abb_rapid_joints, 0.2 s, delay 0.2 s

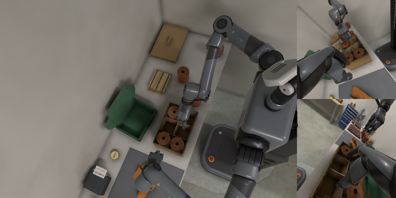R joints 79 50 -98 128 61 -30 20, 386 76 156, -3 3 -100, 9 100 3, 57, tips 17 -4 124, 28 96 125, 6 44 75, -13 40 66. L joints -9 82 13 114 117 -79 -62, 428 364 243, 0 -1 -100, -17 99 -1, 26, tips 16 -25 124, 25 -68 125, 6 -68 125, -13 -40 67. Torso joints 723. Base. Camera 255 445 1468, 27 -29 -92, -91 -39 -14
T_ROB_R: MoveAbsJ [79.4,50.3,-97.5,127.5,61.5,-30.1,19.9], vmax, fine, tool0;
T_ROB_R: g_MoveTo 56.6;
T_ROB_R: Set_thumb [16.5,-3.5,123.6];
T_ROB_R: Set_index [28.0,95.7,125.0];
T_ROB_R: Set_middle [5.6,43.5,74.7];
T_ROB_R: Set_ring [-13.1,40.4,66.3];
T_ROB_L: MoveAbsJ [-9.3,82.1,13.4,114.5,117.5,-78.6,-61.6], vmax, fine, tool0;
T_ROB_L: g_MoveTo 26.4;
T_ROB_L: Set_thumb [16.3,-25.1,124.0];
T_ROB_L: Set_index [25.4,-68.1,124.6];
T_ROB_L: Set_middle [5.6,-67.9,124.6];
T_ROB_L: Set_ring [-13.1,-40.2,66.6];
Set_torso [722.5];
Set_base [0.0,0.0,0.0];

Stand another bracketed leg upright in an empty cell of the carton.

T_ROB_R: MoveAbsJ [86.0,56.5,-98.9,127.0,100.0,-29.3,-27.3], vmax, fine, tool0;
T_ROB_R: Set_thumb [16.4,-3.5,123.6];
T_ROB_R: Set_index [28.1,95.7,125.0];
T_ROB_R: Set_middle [5.6,43.6,74.4];
T_ROB_R: Set_ring [-13.3,39.9,65.6];
T_ROB_L: MoveAbsJ [-9.3,82.1,13.4,114.6,117.5,-78.6,-61.5], vmax, fine, tool0;
T_ROB_L: Set_thumb [16.5,-25.2,124.0];
T_ROB_L: Set_index [25.3,-68.2,124.5];
T_ROB_L: Set_middle [5.6,-68.0,124.6];
T_ROB_L: Set_ring [-13.2,-40.2,66.7];
